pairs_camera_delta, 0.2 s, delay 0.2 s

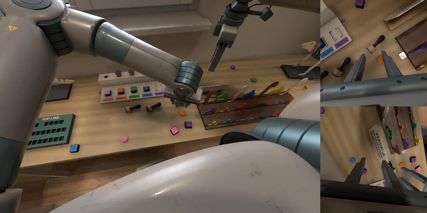R 232 -186 534, 1 52 85, -36 80 -49, 50. L 93 -17 574, 9 22 97, 96 24 -14, 50. Base. Camera 547, 0 -52 -85

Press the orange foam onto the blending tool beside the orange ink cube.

R: position x=+0 y=+0 z=+0 | L: position x=+24 y=+30 z=+12 rotation rx=-2.4 ry=+2.3 rz=+4.3 | base forward=+0 left=+0 turn_left=+0.0
